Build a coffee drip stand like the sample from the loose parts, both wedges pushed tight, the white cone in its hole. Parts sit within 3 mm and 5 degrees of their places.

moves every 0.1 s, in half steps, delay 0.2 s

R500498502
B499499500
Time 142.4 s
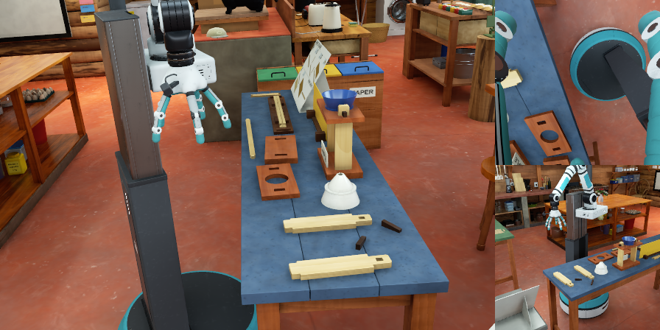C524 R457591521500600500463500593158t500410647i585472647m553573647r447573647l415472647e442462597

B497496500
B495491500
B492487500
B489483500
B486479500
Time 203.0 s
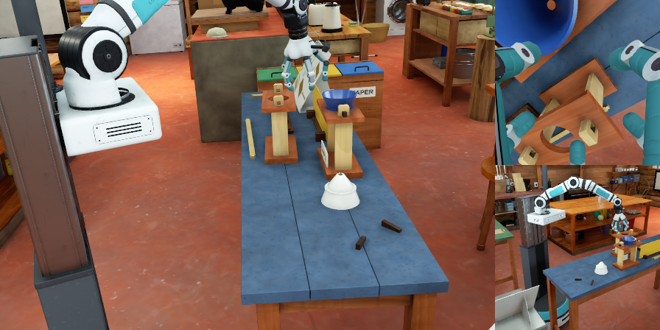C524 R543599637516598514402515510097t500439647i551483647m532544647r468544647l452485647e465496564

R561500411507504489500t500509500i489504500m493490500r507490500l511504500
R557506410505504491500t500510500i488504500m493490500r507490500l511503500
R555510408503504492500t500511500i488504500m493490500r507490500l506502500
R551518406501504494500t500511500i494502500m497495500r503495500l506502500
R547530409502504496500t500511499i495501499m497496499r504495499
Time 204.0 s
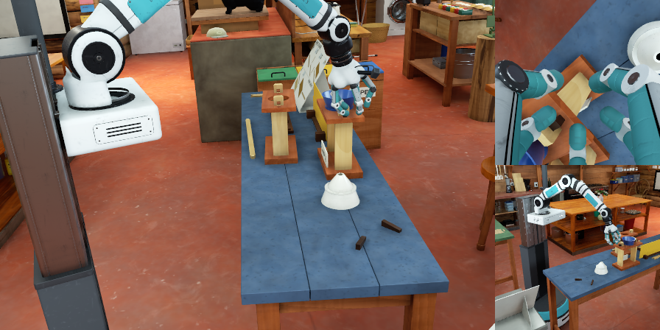C524 R572613590527595517404524518043t500466646i525492645m516522645r484522645l475492645e479495544

R524570423495502509500t500500502i508498503m505507503r495507503l492497503
R520570424495504509500
R518570424493504509500r498503501
R514572424493502511500
R512572422493502513500
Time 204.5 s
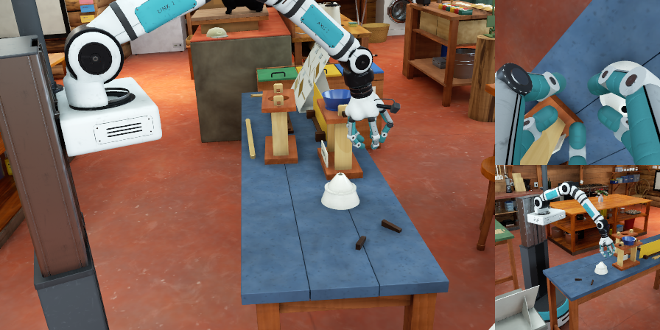C524 R579632569519598511403517519045t500469647i528491646m518524646r482525646l472491646e489509537

R510572421493502513500
R508570423493502511500
R504570423493502511500
R502566425493502511500
R501560432495502509500
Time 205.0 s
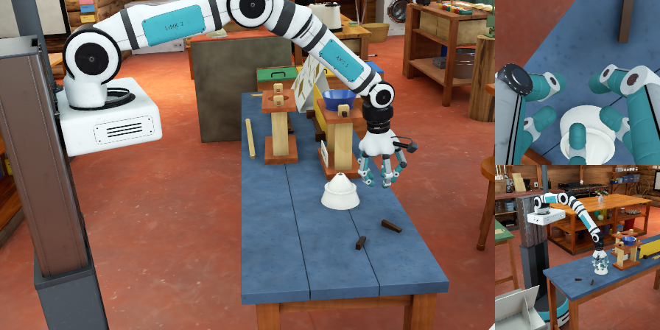C524 R581653548507600505402506520045t500469647i529491647m518525646r482525646l471491646e497528529

R498548444495500507500
R495538454496500504500
R497526468496502502500
R498512484
R498500498500500500500
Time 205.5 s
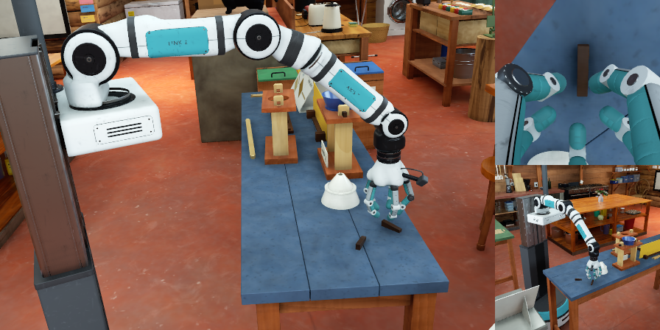C524 R581666534500600500402500521045t500469647i529491647m518525646r482525646l471491646e499542523

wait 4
R498498500
R498498502
hold
hold
hold
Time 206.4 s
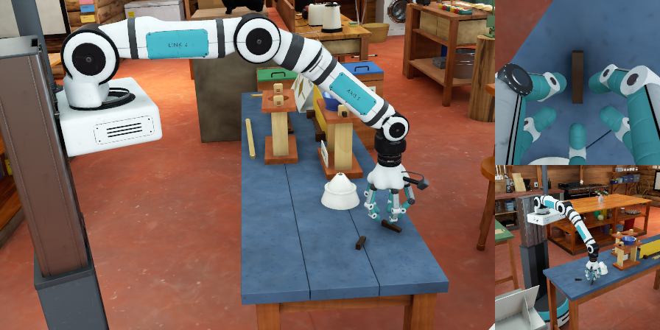C524 R581666534500600500402500521045t500469647i529491647m518525646r482525646l471491646e499543523

R498510498
R498522498
R496524498
R498516500
R498514500
R498512500
